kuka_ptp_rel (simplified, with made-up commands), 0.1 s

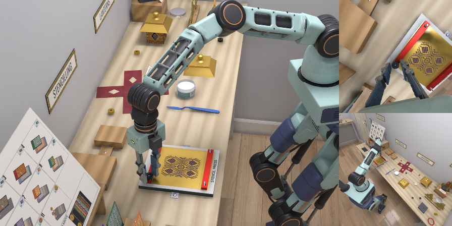R joints 0 68 46 58 -45 70 -81, 645 227 50, 0 0 -100, -85 -52 0, 32. Torso joints 357. Base. Camera 739 1319 1157, -11 -77 -63, -99 17 -3

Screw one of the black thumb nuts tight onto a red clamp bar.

PTP_REL {A1 0.46, A2 0.47, A3 1.39, A4 0.08, A5 -1.33, A6 0.48, A7 -11.88}
